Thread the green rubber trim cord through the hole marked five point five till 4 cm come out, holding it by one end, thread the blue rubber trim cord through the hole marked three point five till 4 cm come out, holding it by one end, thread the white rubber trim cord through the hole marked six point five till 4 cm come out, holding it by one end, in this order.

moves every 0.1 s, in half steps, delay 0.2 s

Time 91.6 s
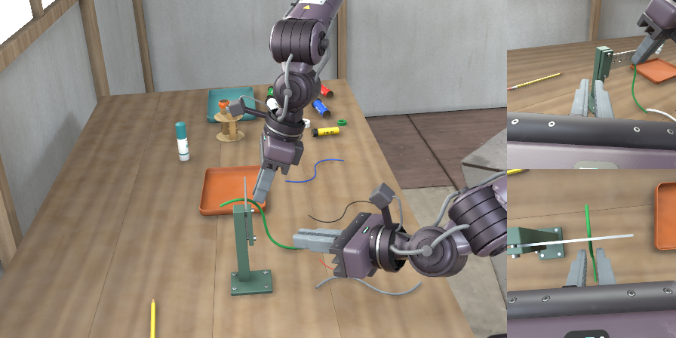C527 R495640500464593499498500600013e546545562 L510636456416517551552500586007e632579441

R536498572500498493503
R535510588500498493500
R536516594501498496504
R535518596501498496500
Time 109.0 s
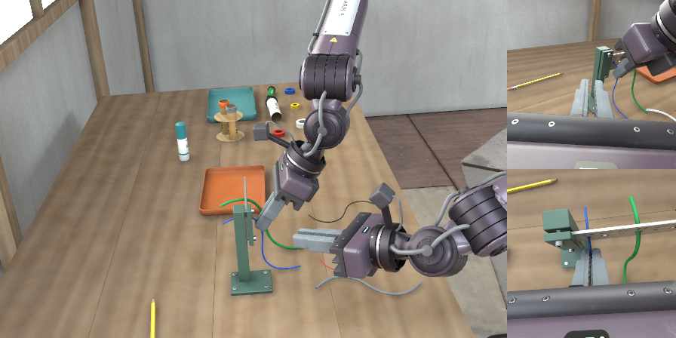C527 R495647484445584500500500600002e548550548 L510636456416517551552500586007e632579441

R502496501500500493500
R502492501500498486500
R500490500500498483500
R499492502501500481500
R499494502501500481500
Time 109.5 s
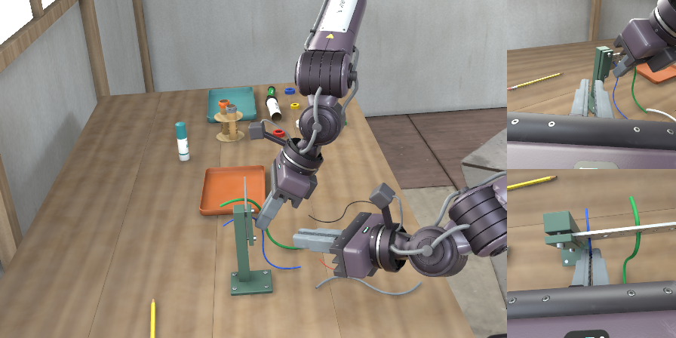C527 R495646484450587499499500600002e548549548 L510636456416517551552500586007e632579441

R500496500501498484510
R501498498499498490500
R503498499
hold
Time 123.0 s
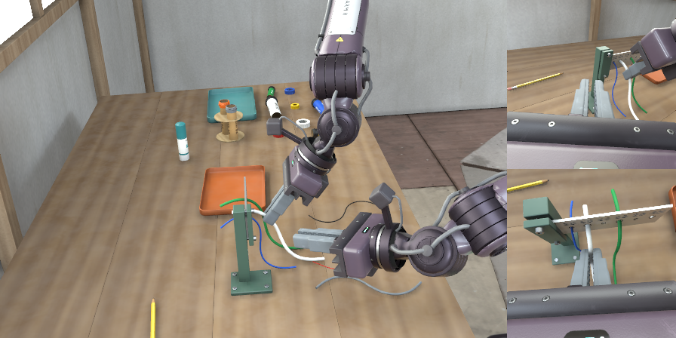C527 R498646489443582501501500600004e547550553 L510636456416517551552500586007e632580441

R486492500500496478500
R487494501499498480500
R488494499500498483500
R493496500501498488510
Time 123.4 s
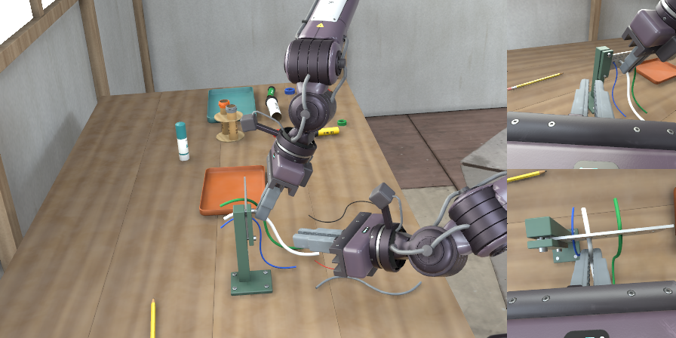C527 R495645489457590500499500600004e547548553 L510636456416517551552500586007e632580441

R499498502502500494500
hold
hold
R502500501
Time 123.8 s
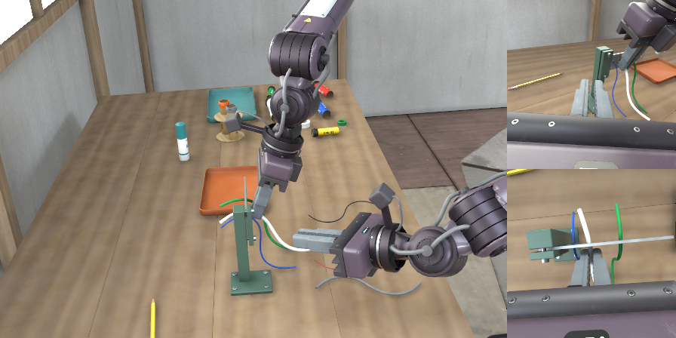C527 R493644489465594500498500600008e547548551 L510636456416517551552500586007e632580441

hold
hold
hold
hold
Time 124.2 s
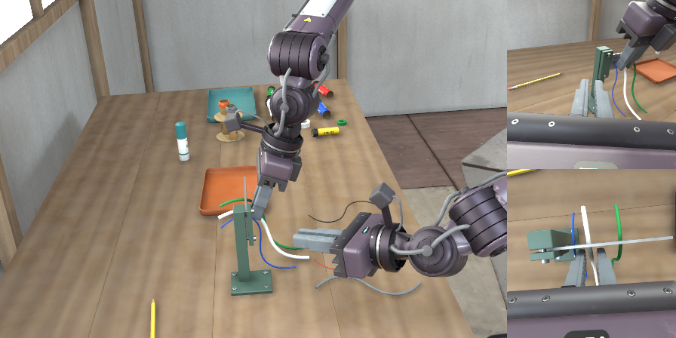C527 R493644489465594500498500600014e547548550 L510636456416517551552500586007e632580441

hold
hold
R509490501 L511498498500500500504
R516476501 L522494493500500500516
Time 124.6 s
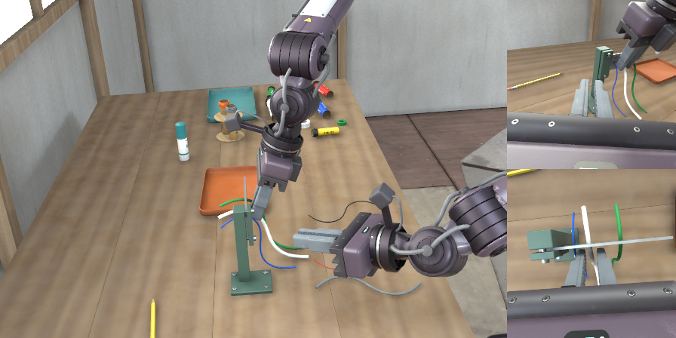C527 R493644489465593500498500600014e547548550 L510636456416517551552500586007e632580441

R526460501 L537492484
R538450501500500500516 L549488477500500500528
R552446501 L553486475
R561446502500500500530 L551488479500500500508
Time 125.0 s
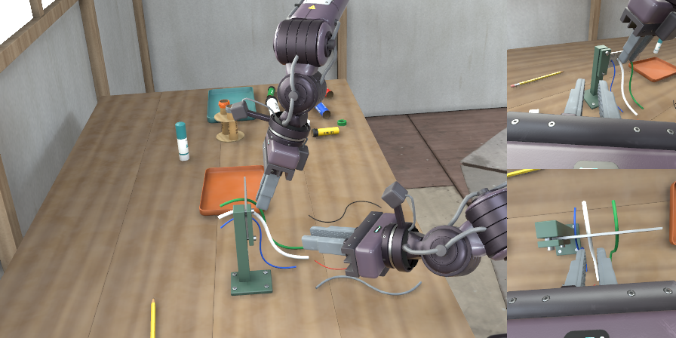C527 R497637489464593500498500600014e546545553 L515634454416518551552500586025e639583435

R565448503 L539492485
R563454504500500500524e497474515 L526494491
R547468502e498470503
R531480501e498472496
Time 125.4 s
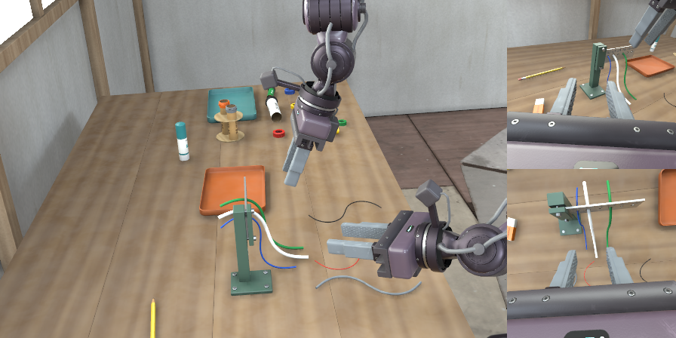C527 R510625490464593499498500600047e545540560 L525632450416518550551500586040e653587426

L502502501
R504498501
hold
hold
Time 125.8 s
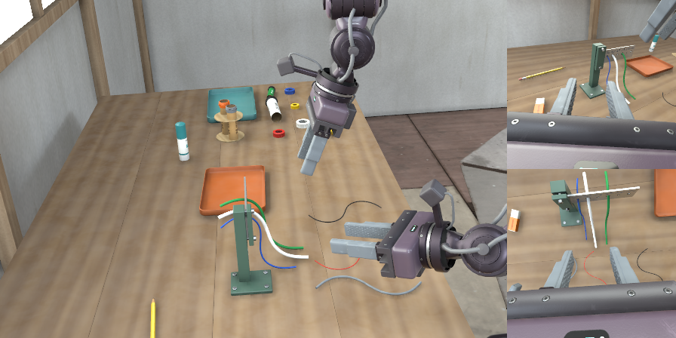C527 R515621490464593499498500600049e545535560 L525632449416518551551500586040e654587425

hold
hold
L500502500
hold
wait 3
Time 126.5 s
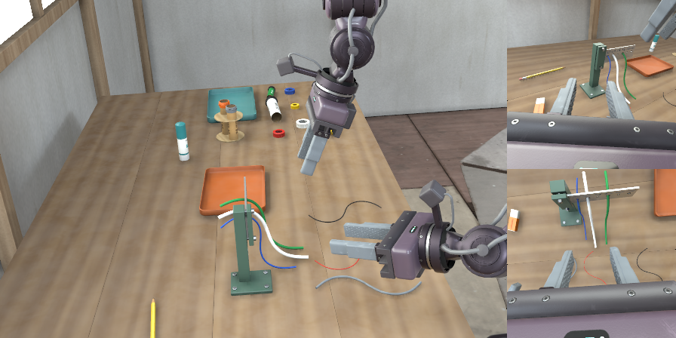C527 R515621490464593499498500600049e545535560 L525632449416518551551500586040e654587426

hold
hold
hold
hold
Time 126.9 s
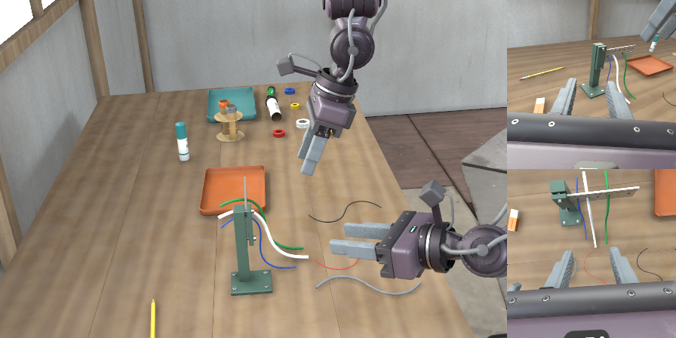C527 R515621490464593499498500600049e545535560 L525632449416518551551500586040e654587426

hold
hold
